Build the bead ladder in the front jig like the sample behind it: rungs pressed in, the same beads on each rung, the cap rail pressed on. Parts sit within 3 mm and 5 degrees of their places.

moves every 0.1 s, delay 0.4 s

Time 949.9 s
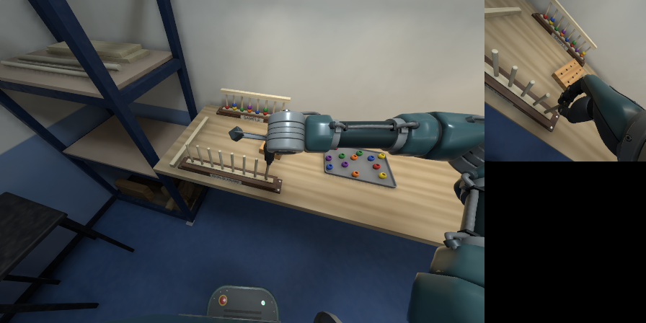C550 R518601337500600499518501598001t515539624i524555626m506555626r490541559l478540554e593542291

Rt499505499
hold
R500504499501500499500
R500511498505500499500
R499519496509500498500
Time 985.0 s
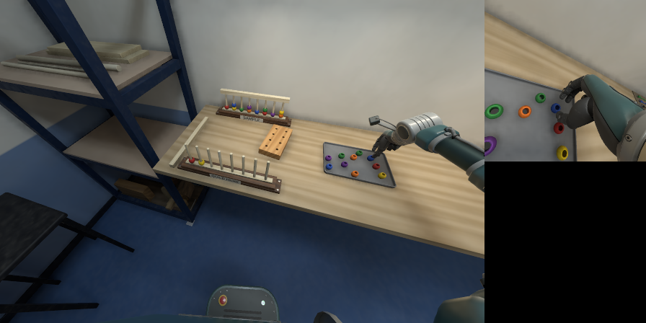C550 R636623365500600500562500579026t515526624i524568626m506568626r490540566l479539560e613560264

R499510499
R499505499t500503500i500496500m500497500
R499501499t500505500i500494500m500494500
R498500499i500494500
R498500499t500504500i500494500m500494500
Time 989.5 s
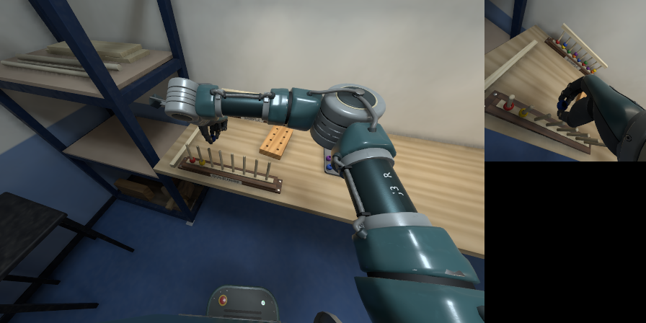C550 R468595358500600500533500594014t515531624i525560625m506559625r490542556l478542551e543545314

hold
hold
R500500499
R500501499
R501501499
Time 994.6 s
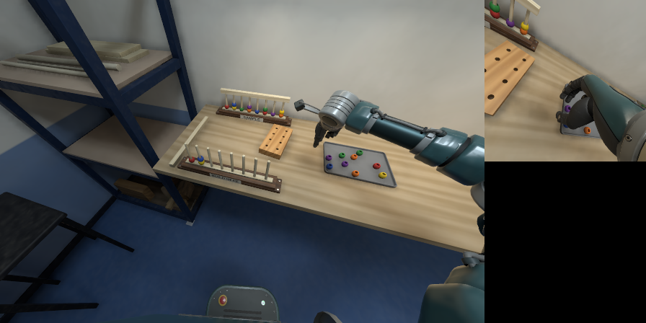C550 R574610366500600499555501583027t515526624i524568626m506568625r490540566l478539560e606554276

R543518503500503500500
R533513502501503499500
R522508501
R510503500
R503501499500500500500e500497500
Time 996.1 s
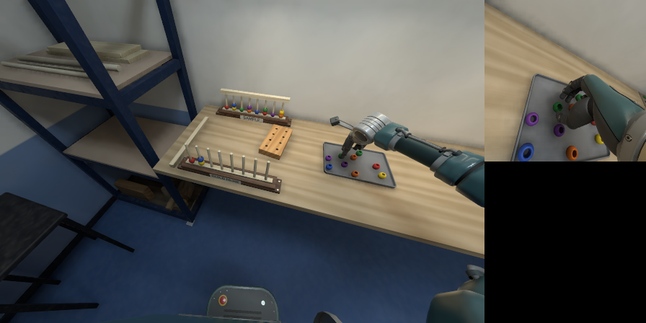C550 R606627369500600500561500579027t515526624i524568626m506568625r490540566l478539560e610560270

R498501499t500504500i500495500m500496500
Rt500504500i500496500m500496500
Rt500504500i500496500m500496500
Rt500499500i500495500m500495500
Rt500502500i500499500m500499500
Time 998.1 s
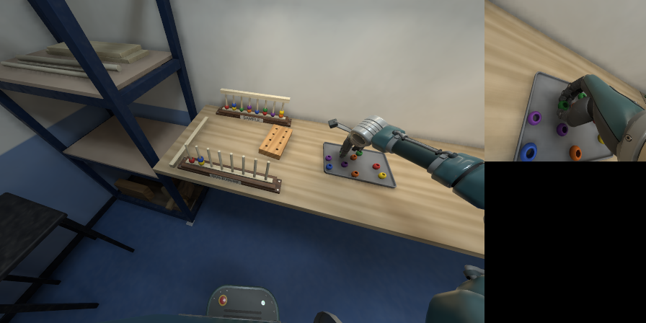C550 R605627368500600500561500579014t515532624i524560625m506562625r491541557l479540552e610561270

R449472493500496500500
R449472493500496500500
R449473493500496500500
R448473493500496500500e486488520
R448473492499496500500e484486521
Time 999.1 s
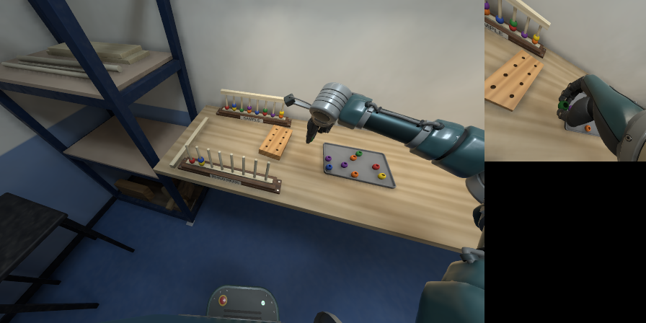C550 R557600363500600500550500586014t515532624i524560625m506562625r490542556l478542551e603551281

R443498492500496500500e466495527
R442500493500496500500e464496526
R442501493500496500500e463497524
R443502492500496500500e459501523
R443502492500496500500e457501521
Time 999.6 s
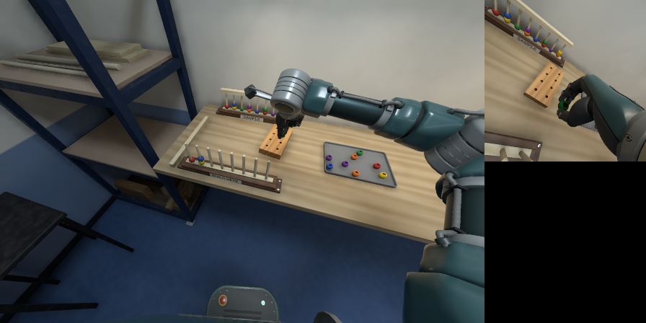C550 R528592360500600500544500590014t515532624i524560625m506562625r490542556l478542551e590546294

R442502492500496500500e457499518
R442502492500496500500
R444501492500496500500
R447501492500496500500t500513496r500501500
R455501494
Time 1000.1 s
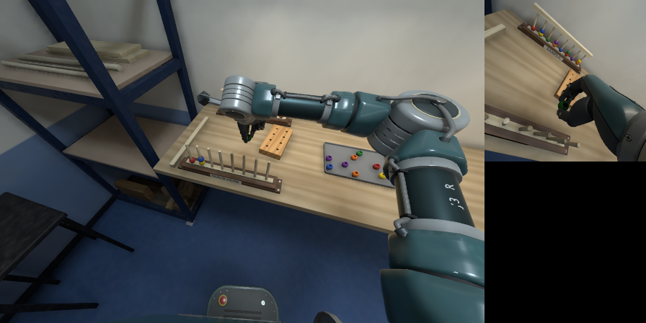C550 R498594357500600500537500593014t515532624i524560625m506562625r490542556l478542551e569545307

R467501495501498500500e473498503
R481500497
R492499498
hold
R500500499
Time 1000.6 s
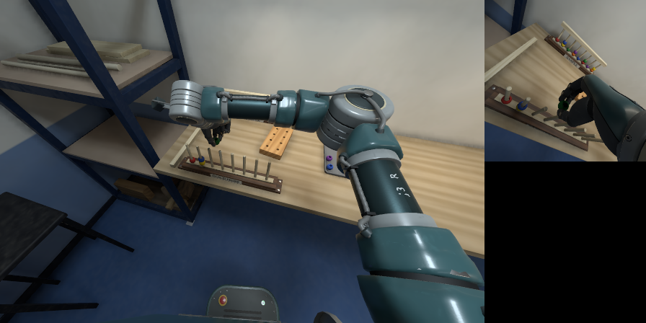C550 R472595354500600500532500595014t515532624i524560625m506562625r490543556l478542551e546546314

hold
hold
R494506496
R490512494
R491514495
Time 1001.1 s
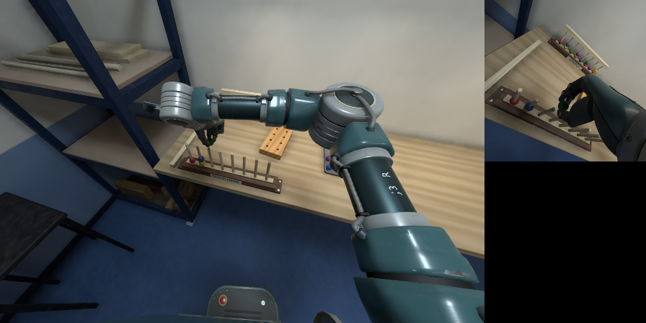C550 R468595354500600500531500595014t515532624i524560625m506562625r490543556l478542551e541545314

R496513498
R500516499
R500518499t500510497i499495498m500495498
R500512499t500503499i500498499m500498499
Rt500499500i500501500m500501500
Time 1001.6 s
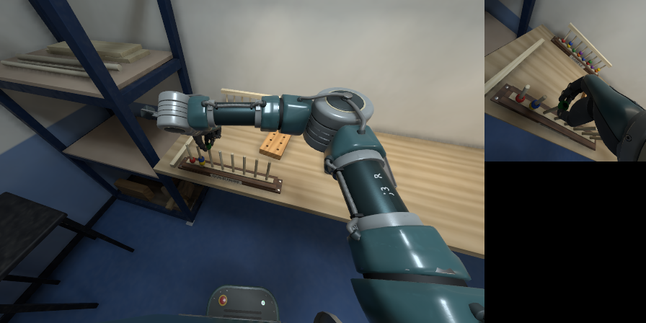C550 R466599353500600500531500595014t515532624i524560625m506562625r490543556l478542551e539547314

Rt500499500i500502500m500501500
Rt500499500i500502500m500502500
Rt500498500i500503500m500502500
Rt500496500i500504500m500504500
Ri500504500m500503500r500499501l500499501
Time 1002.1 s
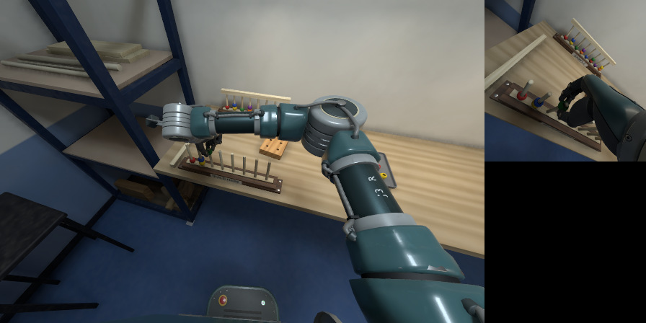C550 R466605353500600500531500595017t515530624i524561625m506563625r490543556l478542551e539551315

R499500499r500500503
Ri500502500r500499504l501498505
R499497499m501501500r500497505l501499503
R500480499r500497504l501499505
R503465499r500498504l500499504e505480498
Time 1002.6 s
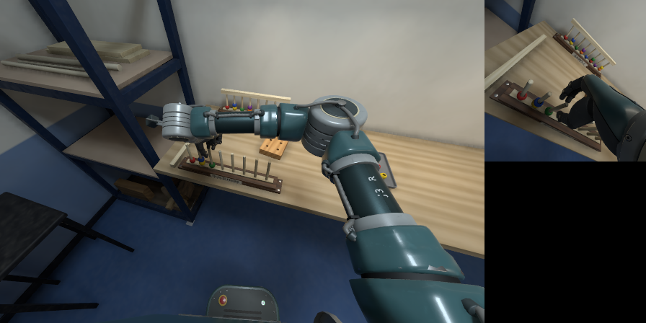C550 R466605353500600500531500595025t515526624i524566625m506567625r490542557l478541551e539551315

R522471501500499500500r500500502l500499504e523484497
R543489503500498500500r500500502l500500502e543495495
R556499505e556500491
R558500505499498500500r500501502e556500487
R556499505499498500500
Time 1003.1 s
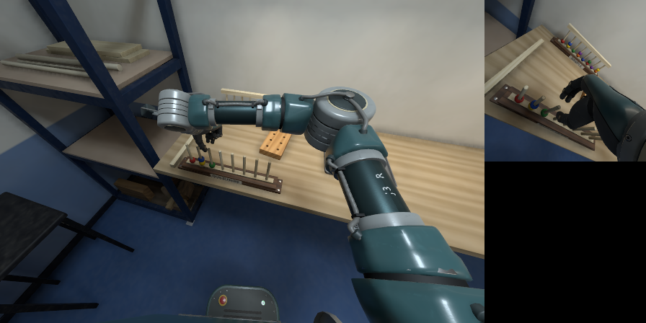C550 R467596353500600501531499595027t515526624i524568625m507568625r490539564l478539558e540547314

R555500504500498500500
R555500504500498500500
R555500505e546502475
R555499505500499499500e544500472
R555499505500498499500
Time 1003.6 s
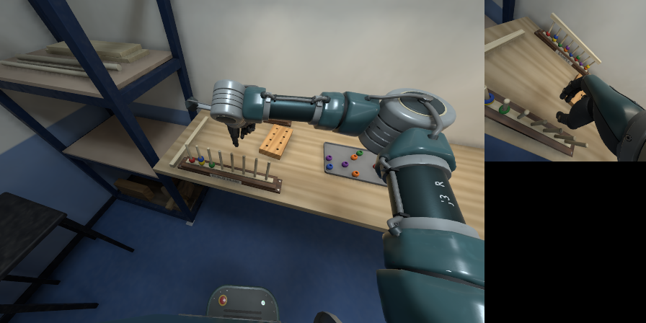C550 R496594355500600500527500596027t515526624i524568625m507568625r490540566l478539559e565545309

R555500505500498500500
R555501505500498500500
R555503505500498500500e531504467
R555506505
R554509504500498500500
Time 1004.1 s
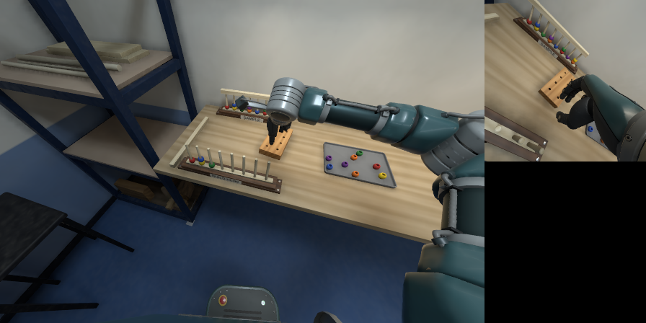C550 R526595358500600500524500597027t515526624i524568625m507568625r490540566l478539559e590547295

R553513504
R553516505500498500500
R552518505
R551520504500498500500e511505477
R551520504
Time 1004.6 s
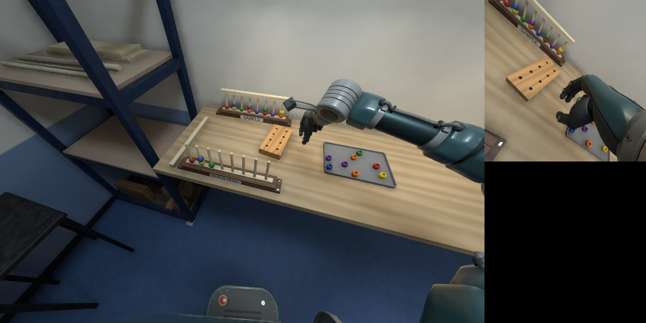C550 R555598361500600500521500598027t515526624i524568625m507568625r490540566l478539559e605550277

R551520505500498499500
R551521504
R550521505501498500500
R550520504
R548519504500499500500
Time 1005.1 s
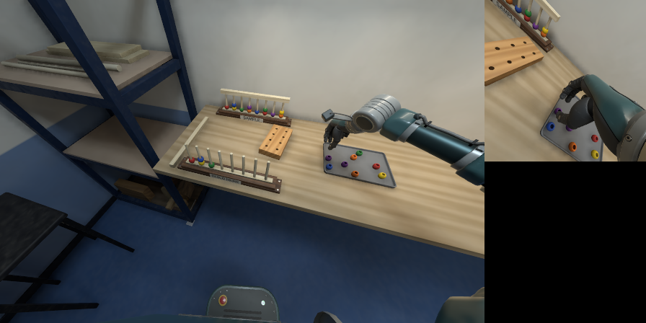C550 R583609363500600500518500598027t515526624i524568625m507568625r490540566l478539559e613554265

R544517504500499500500e499503502
R533513503
R522508502501499499500
R510504500
hold
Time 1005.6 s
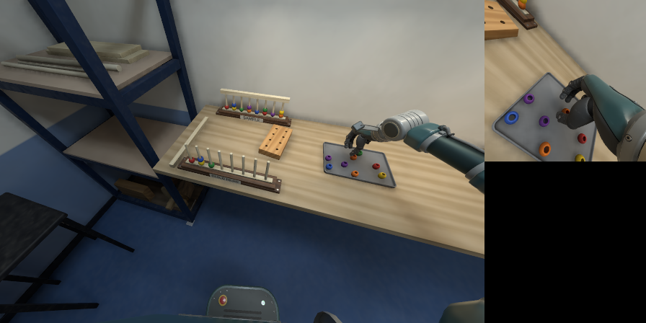C550 R610620366500600500515501599027t515526624i524568625m507568625r490540566l478539559e614559260

hold
R498499499500500500500
hold
hold
R499505498
R499512498
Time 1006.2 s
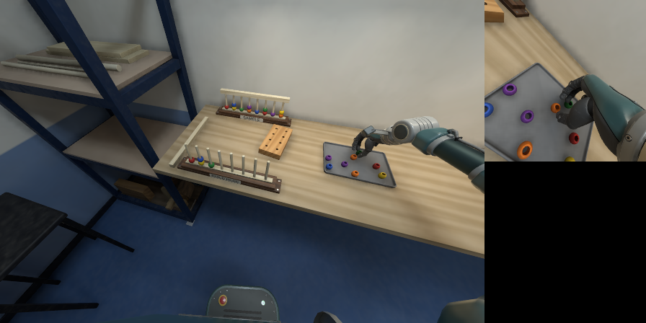C550 R618623366500600500514500599027t515526624i524568625m507568625r490540566l478539559e614559261

R499516498
R499515499
R499510499
R499505499t500502500i500499500m500497500
R498502498t500504500i500496500m500495500
R498501498t500504500m500495500
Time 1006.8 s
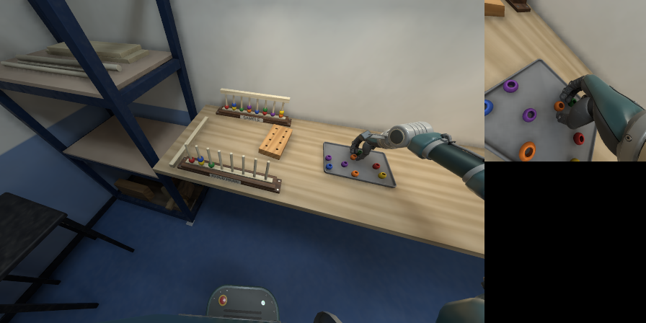C550 R618628366500600500514500599027t515526624i524568625m507568625r490540566l478539559e613561262

Rt500504500i500496500m500495500
R499499499t500504500i500496500m500495500
Rt500499500i500496500m500495500
Rt500502499i499500500m500499499
R499497499t501509497i499499499m499498498r500500498l501500499
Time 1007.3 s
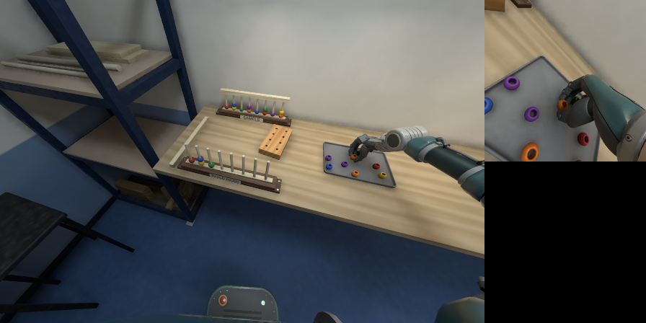C550 R618631366500600500514500599019t515530624i524564625m507563625r490540566l478539559e613562262

R499488499t502515496i499497499m499496498r500500497l501500497
R496478498t501514496i499494498m500494497
R481475496t501512497i499493498r500500497l501500497
R466476495i499492498m500493497r500500497
R454475494t500511497l500500498
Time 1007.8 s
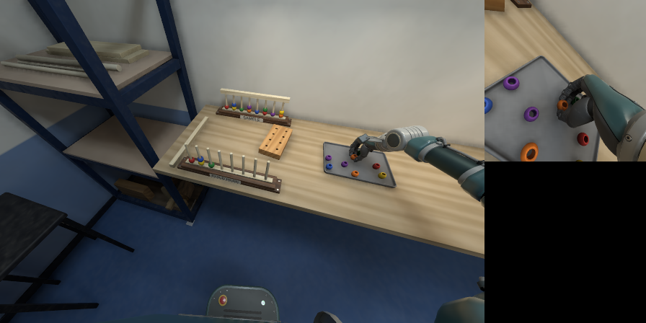C550 R619630366500600500514500599015t515531624i523563625m506561625r490540565l479539559e613562262

R449473493i499493498r500500497l500500498e501490500
R448472492
R448472492t500512496m500495498r500500497l500501498
R448472493
R447472493
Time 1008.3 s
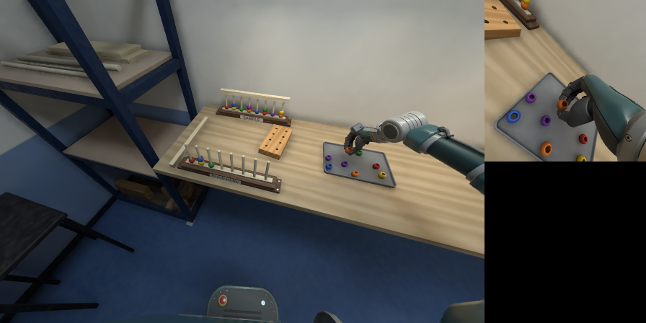C550 R604618365500600500514500599014t515532624i524562625m506560625r491540561l479539555e614558260

R447473493r499501499l500501499
R447474493e490489520
R446477493
R444480492r500501499l500501499
R443486492500500499500
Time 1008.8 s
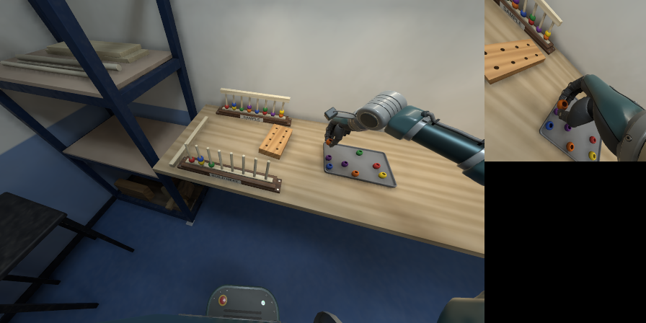C550 R577603361500600500514500599014t515532624i524562625m506560625r491540558l479540552e613554263

R443490492e479491530
R442496492r500502499e475492532
R441499492e473494532
R441501492e469497533
R441501492e467498532
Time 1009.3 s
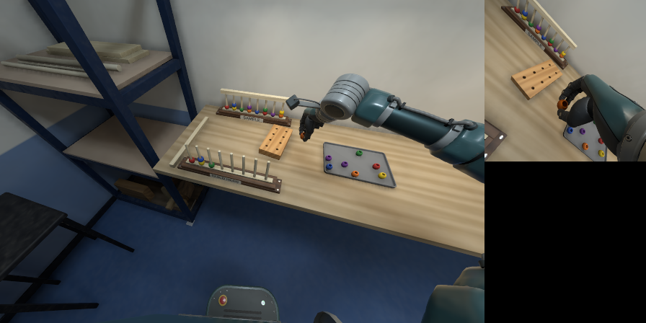C550 R548594359500600500514500599014t515532624i524562625m506560625r490542556l478542551e606550276

R441502492e463496531
R442502492
R442501492
R442501492
R444502492e453499522
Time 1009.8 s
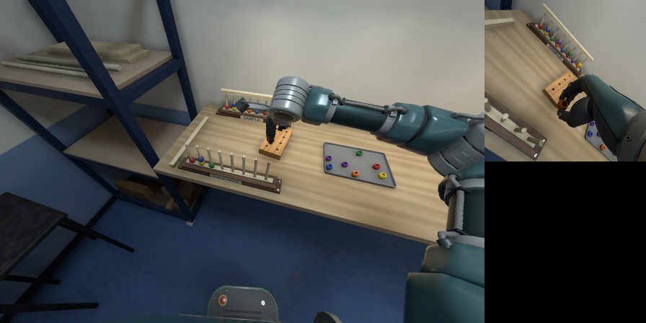C550 R515594355500600500513500599014t515532624i524562625m506560625r490543556l478542551e587546297

R448502493e457497517
R460501494
R473500496501500501500
R487500497
hold
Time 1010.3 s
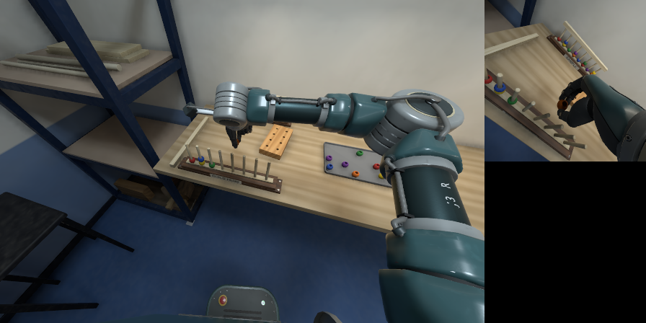C550 R488595352500600499514501599014t515532624i524562625m506560625r490543556l478542551e568545308

R499500499
hold
R498500498
R494504495
R491509492
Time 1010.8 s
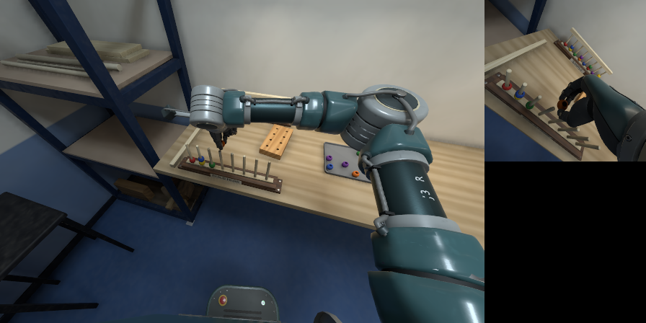C550 R479595351499600500514500599014t515532624i524562625m506560625r490543556l478542551e557545311

R492512494500500499500
R497512498
R499515499
R500518499t500509498i499495498m500496499
R499513499t500503499i500498499m500499499
Rt500499500i500501500m500501500
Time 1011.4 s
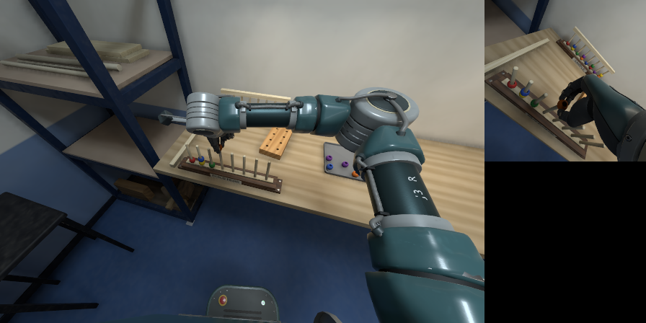C550 R476598349500600500513500599014t515532624i524562625m506560625r490543556l478542551e555546312

Rt500499500
Rt500499500i500502500m500502500
Rt500498500i500503500m500502500
Rt500497500i500504500m500504500
Ri500502500m500502500
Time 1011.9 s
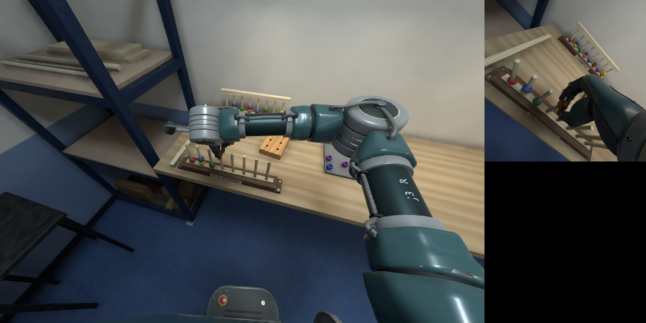C550 R476604349500600500514500599016t514531624i524563625m506561625r490543556l478542551e555550312

Ri500501500m500503500r500499502l500499501
Rt501499500r500498504l500498504
R499497499m500502500r500497505l501497504
R499480499r500499506l501499505e500487499
R503465499t500499500e504479497
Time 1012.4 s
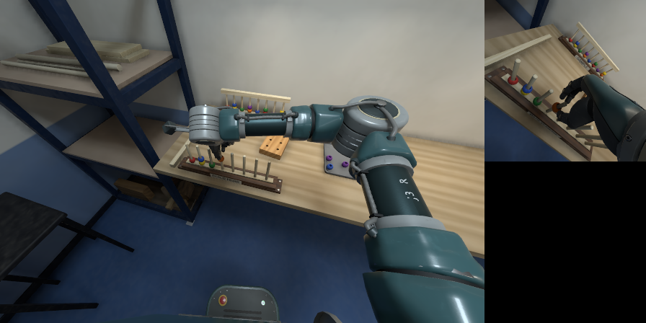C550 R476604349500600500514500599023t514528624i524567625m507565625r490543556l478542551e555550312

R522471502500503500500r500501503l500500503e518486494
R543489506500506500500r500500502e534498490
R554499508500508500500l500500502e542501486
R556501508500508500500r500499501e543503483
R555500508500508500500r500499501e541503481
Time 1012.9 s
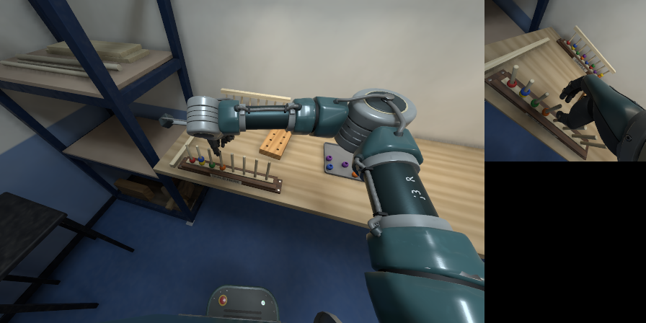C550 R477597349500600500514500599025t515527624i524567625m507568625r490541563l479539557e555545312

R554500508500508500500e539501479
R554500507500508500500
R554501507500509499500
R555503508500509499500
R554506508500508500500
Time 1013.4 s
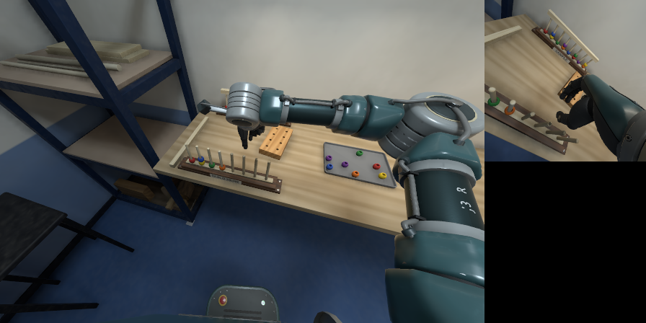C550 R503594353500600500526500596026t515526624i524567625m507568625r490540565l478539559e575545304

R553510508500508500500e528507475
R553513508500509500500e523506477
R551518508500508499500e521509478
R550521507500508499500e518510479
R549524507500508500500e516511481
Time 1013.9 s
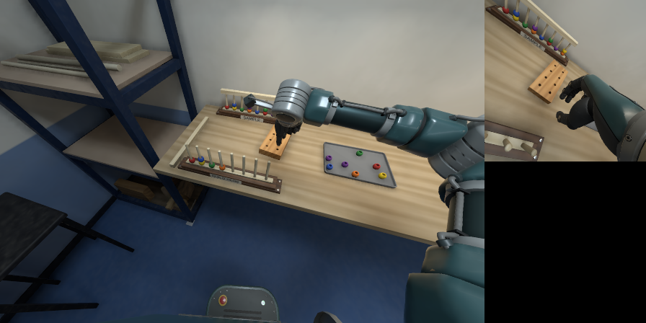C550 R532596357500600500541500591026t515526624i524567625m507568625r490540566l478539559e593548291

R548525507500508500500e513511483
R548526507501508500500
R547527507501508500500
R545523507500508500500
R541522506500507499500
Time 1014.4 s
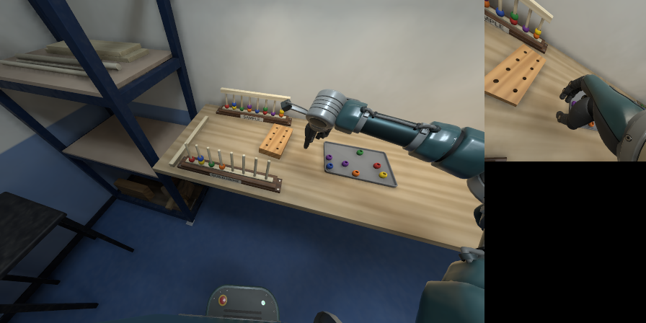C550 R560606361500600499554501584026t515526624i524567625m507568625r490540566l478539559e604552280

R532517504501506499500
R521511502501504500500
R510504501500502500500
hold
hold
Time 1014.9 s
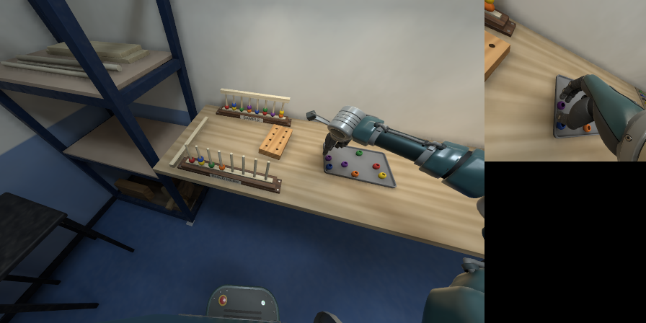C550 R585620365500600499565501576026t515526624i524567625m507568625r490540566l478539559e608558274

hold
hold
hold
R497506498e499498502
R495512497e499502501
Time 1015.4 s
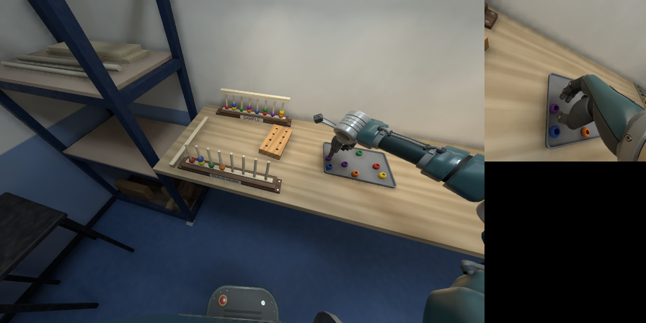C550 R591623366500600499568500573026t515526624i524567625m507568625r490540566l478539559e608559273

R496512497e499505501
R500509498e500503500
R505505497
R508501496
R506499497
R502500498
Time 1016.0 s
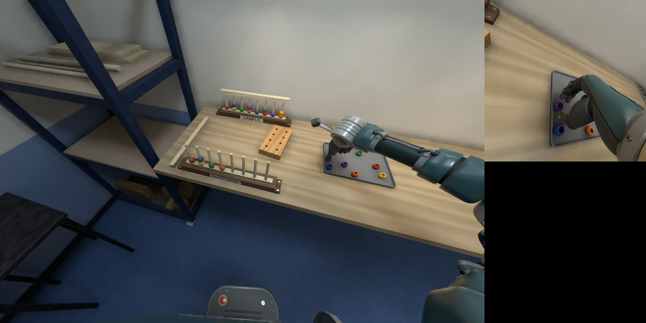C550 R590627365500600499568500573026t515526624i524567625m507568625r490540566l478539559e608560274

R497502500
R495505500
R495506500
R497505500t500502500i500498500m500498500
R499503499t500504500i500496500m500495500
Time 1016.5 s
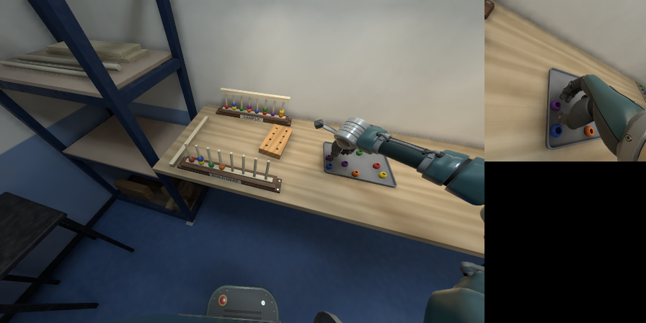C550 R593628364500600499568500573026t515526624i524567625m507568625r490540566l478539559e609559272

hold
Rt500503500i500496500m500495500
Rt500503500i500496500m500495500
Rt500498500i499500500m500495500
Ri500501500m500495500
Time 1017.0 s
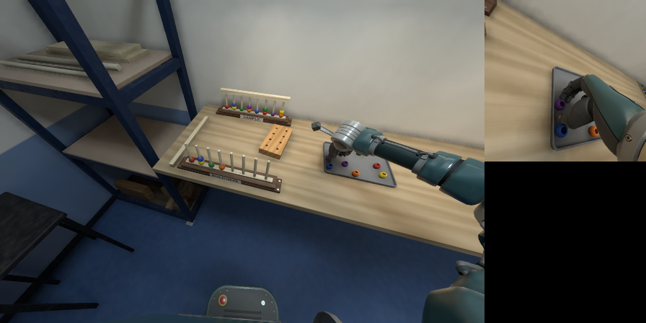C550 R591630365500600499568500573022t515528624i524565625m507565625r490540566l478539559e608560273

R499498499m500495500
R499489499m500495500
R496479499m500495500
R483473497501497500500t500504499i499498499m500499499
R468473495500494500500t501510498i499495499m499498498r500501498l501500498
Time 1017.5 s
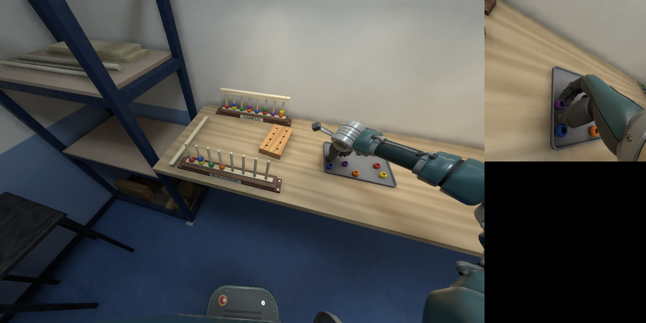C550 R592630365500600499568500573017t515528624i524563625m507558625r490540566l478539559e608560273

R457471493500493500500t500504500i500496500m500498500r500500501l501500500
R451469493500492500500t500502501r500500501e494488511
R450468492500492500500t500500501i500497500e492486512
R451468492500492499500t500503501i500496500
R451469492500492500500t500504500i500496500
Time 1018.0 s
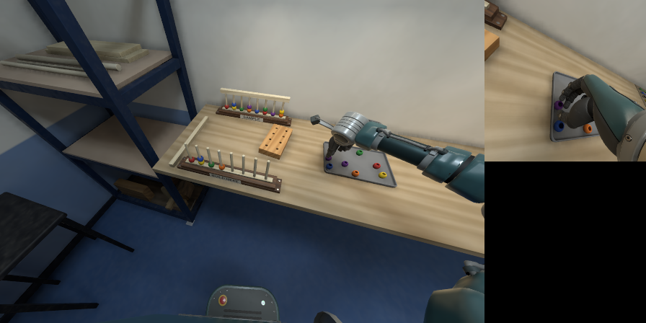C550 R585621364500600500565500576010t515532623i523561625m506552624r490540565l479539559e608558273

R451469493500492500500t500504500i500496500
R450471492499492500500t500505500i500496500e484486519
R447475492499491500500t500504500i500496500e481486521
R445481492500491500500t500504500i500497500e477488523
R444487492500492500500t500503499m500499499
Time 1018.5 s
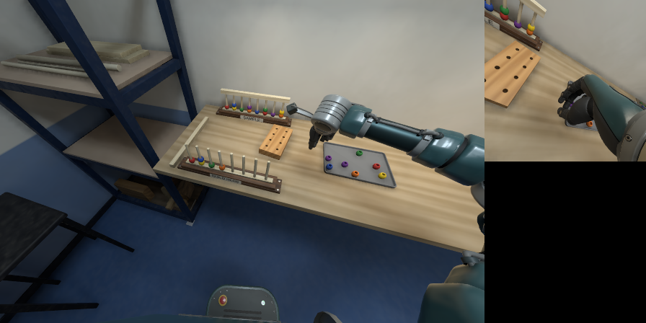C550 R558604361500600501552500585001t515536624i524555625m507550625r490540566l479539559e602551282

R443493491500492500500t500508497i499496498m499496498r500500498l500500499
R441498491500491500500t501514495i498494498m499494497r500500497l500500497
R441502491500491500500t500505498i499498499m500497499e465497525
R442502492500492500500t500502500i500499500m500499500r500500497l500500497
R442501491500492500500t500502499r500500497
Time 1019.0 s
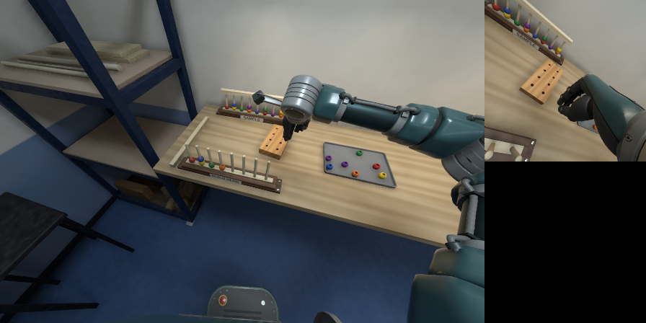C550 R533594358500600500540500592000t515540624i524551625m507551625r490540566l479539559e593546292

R443502491500492500500t500503499l500501498
R445502492500492501500r499501499e460499517
R449502492500493501500
R460501493501495500500
R473501495501496500500r500501500
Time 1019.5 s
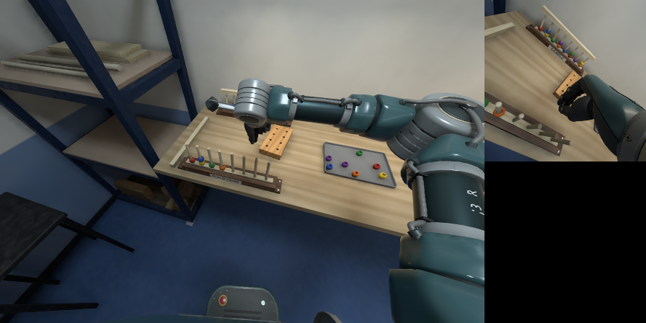C550 R502594354501600500525500597000t515541624i524551625m506550625r491540562l479540555e574545305

R487500497
R496500499
hold
hold
R514499501500501500500
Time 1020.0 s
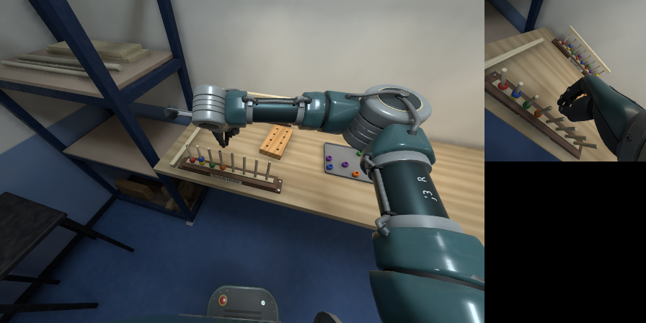C550 R479595351500600500514500599000t515541624i524551625m506550625r490541561l478540554e557545311

R531499503500503500500t500499500i500503500m500503500r500500501l500500501
R547500506500504500500t500490500i501511500m500512500r500500502l500500502e538500487
R553500506500505500500t500485500i500516500m500517500e542498483
R555499507500505500500r500500502l500500502
R555500507500505500500r500500502
